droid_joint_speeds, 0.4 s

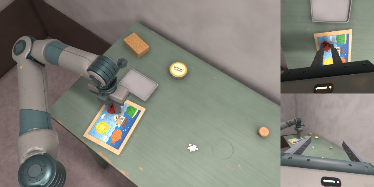R joints 74 30 -22 85 -62 75 -34, 659 -111 322, 6 100 -7, 100 -6 4, 128. L joints 94 101 -66 138 -69 109 97, 280 484 27, 0 0 -100, 83 -56 0, 28. Torso joints 463. Camera 354 32 995, 3 46 -89, 99 -12 -3

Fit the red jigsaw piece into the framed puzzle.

[0.00, 0.00, 0.00, 0.00, 0.00, 0.00, 0.00, 0.00, -0.02, 0.02, -0.03, 0.01, -0.04, -0.04, -0.02, 0.81, 0.000]
